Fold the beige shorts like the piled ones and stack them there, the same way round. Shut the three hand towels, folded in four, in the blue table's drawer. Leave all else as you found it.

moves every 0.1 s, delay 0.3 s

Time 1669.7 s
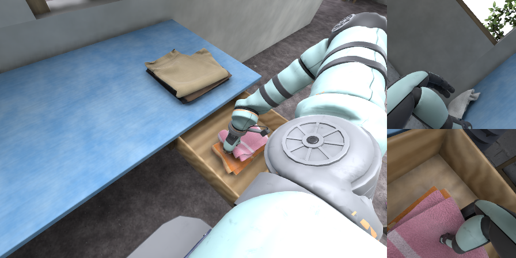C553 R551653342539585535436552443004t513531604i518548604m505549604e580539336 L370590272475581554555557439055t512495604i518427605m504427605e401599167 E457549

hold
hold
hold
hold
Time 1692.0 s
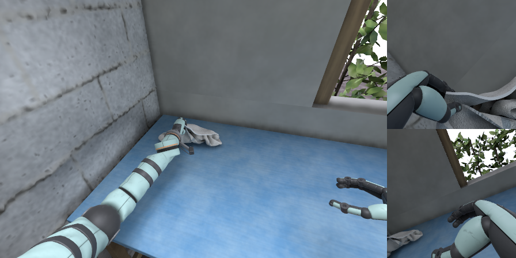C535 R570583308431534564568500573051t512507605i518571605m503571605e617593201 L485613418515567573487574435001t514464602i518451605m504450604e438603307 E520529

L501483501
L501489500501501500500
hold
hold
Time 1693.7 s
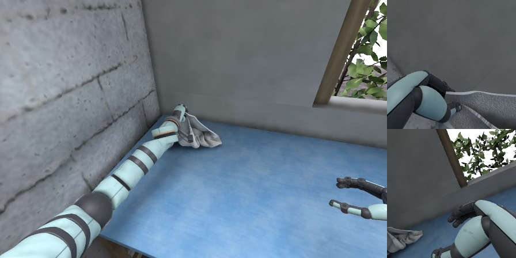C535 R570583308431534564568500573051t512507605i518571605m503571605e617593201 L486596419519564575484577438001t514464602i518451605m504450604e432596311 E520529

L504464495501504500500
L505465494501503500500
L506467494501503500500
L506468493501504499500
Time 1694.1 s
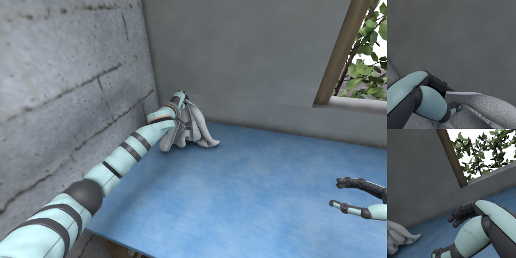C535 R570583308431534564568500573051t512507605i518571605m503571605e617593201 L488581417523563574481578440001t514464602i518451605m504450604e427589315 E520529

L506469493501504499500
L506471492501504500500e496482507
L507472491500505500500e494481506
L509472489500506500500e494481506
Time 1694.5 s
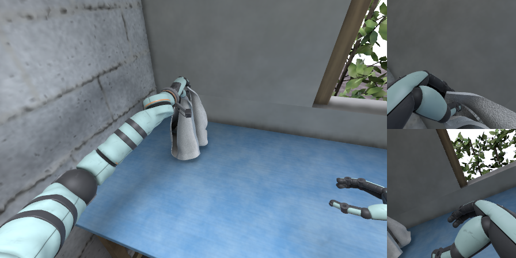C535 R570583308431534564568500573051t512507605i518571605m503571605e617593201 L491567415528562574479579442001t514464602i518451605m504450604e426582318 E520529

L511473485500507500500
L513472481500508500500m500512494
L515473477500508500500
L516474475500508500500
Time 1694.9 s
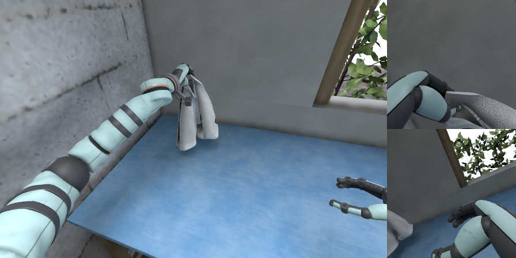C535 R570583308431534564568500573051t512507605i518571605m503571605e617592201 L495556410534562571474579444001t514464602i518451605m504450604e423574320 E520529

L517475474500508500500
L518477473500508500500
L518479471500507500500
L518480471500507500500
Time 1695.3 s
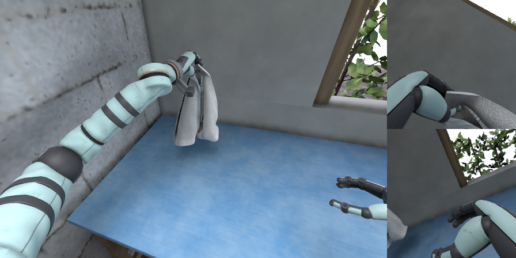C535 R570583308431534564568500573051t512507605i518571605m503571605e618592201 L503545399542562567467579448000t514464602i518451605m503450604e421568321 E520529

L518482472500508499500
L517485473500508500500
L516486474500508500500
L516488475499508500500
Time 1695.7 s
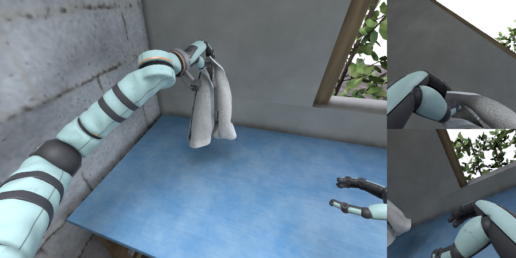C535 R570583308431534564568500573051t512507605i518571605m503571605e617592201 L511537387549561562462579452000t514464602i518451605m503451604e422565322 E520529

L516489475499508501500
L515489475499507501500
L515489475499507501500
L515490475499508501500
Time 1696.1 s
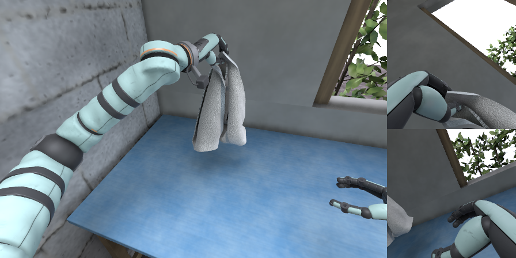C535 R570583308431534564568500573051t512507605i518571605m503571605e617592201 L519532376555562555456578456000t514464602i518451605m503451604e424561323 E520529

L515491474499508501500
L515491474499507501500
L515492474499507501500
L515493474499508501500
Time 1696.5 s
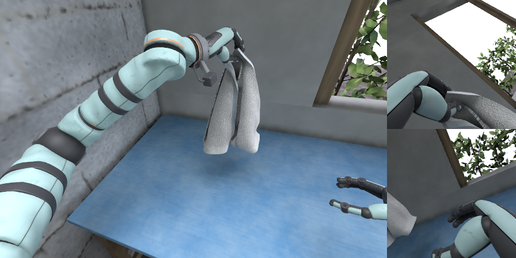C535 R570583308431534564568500573051t512507605i518571605m503571605e617592201 L526528365560564548450577460000t515464602i518451605m503451604e426558324 E520529

L515494474499508501500
L514496474499507501500
L511496480499506501500t504467477m501511495
L507497487
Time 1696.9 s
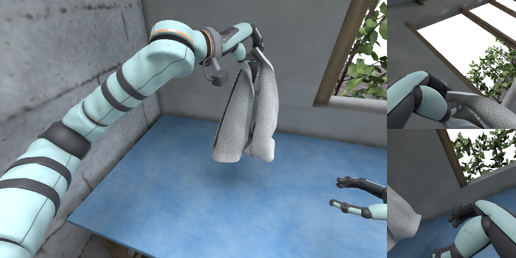C535 R569583308431534564568500573051t512507605i518571605m503571605e617592201 L533526353564566540444575465000t515463602i518452605m503452604e430555325 E520529

L503499493500502500500i498528484
hold
hold
Lt504466477
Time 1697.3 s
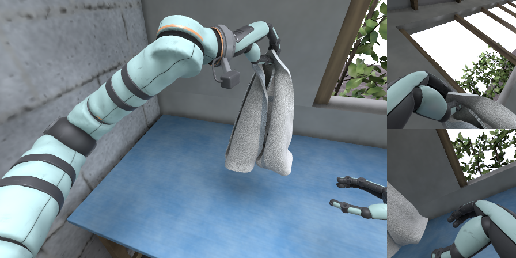C535 R569583308431534564568500573051t512507605i518571605m503571605e617592201 L537526347565567536441574468000t515463602i518452605m504452604e432554326 E520529

hold
L499498499
Lm500511494 E499500
E485498
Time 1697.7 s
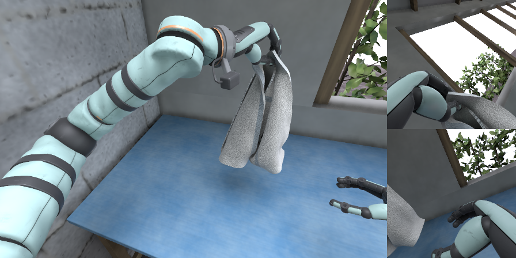C535 R570583308431534564568500573051t512507605i518571605m503571605e617592201 L537526347565567536441574468000t515463602i518452605m505452604e433554326 E520529

E460494
E435491
E425489
E439491
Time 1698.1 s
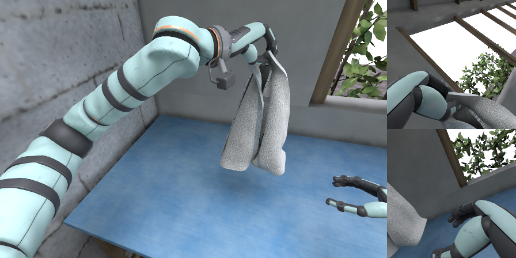C534 R565583312428534560564500577051t512507605i518571605m503571605e619593208 L530526349563567539443574465000t515463603i518452605m505452604e427554322 E517528

hold
hold
hold
hold
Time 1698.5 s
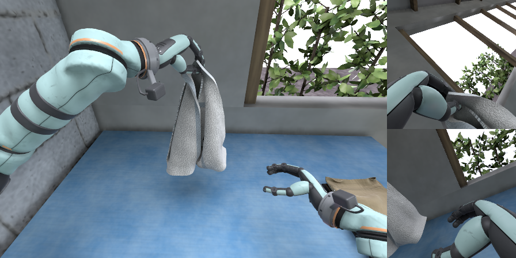C532 R539584327414534538541500591051t512507605i518571605m503571605e619593241 L496527353550567555455574451000t515463603i518452605m505452604e404555299 E501526

hold
hold
hold
hold
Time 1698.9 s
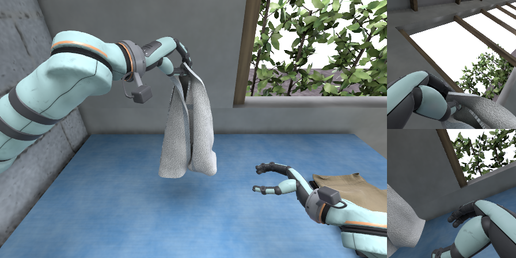C532 R538584327414534537539500592051t512507605i518571605m503571605e619593243 L494527353549567556456574450000t515463603i518452605m505452604e403555297 E500526

hold
hold
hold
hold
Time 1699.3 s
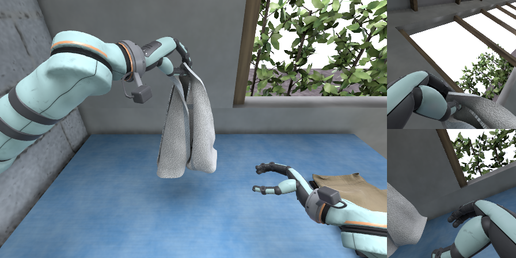C532 R538584327414534537539500592051t512507605i518571605m503571605e619593243 L494527353549567556456574450000t515463603i518452605m505452604e403555297 E500526

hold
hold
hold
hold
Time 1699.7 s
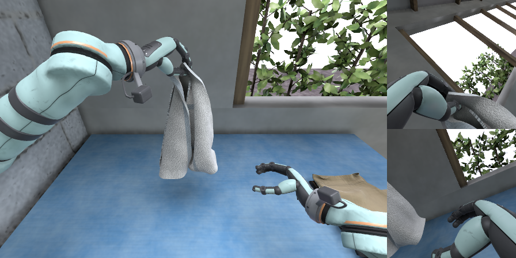C532 R538584327414534537539500592051t512507605i518571605m503571605e619593243 L494527353549567556456574450000t515463603i518452605m505452604e403555297 E500526

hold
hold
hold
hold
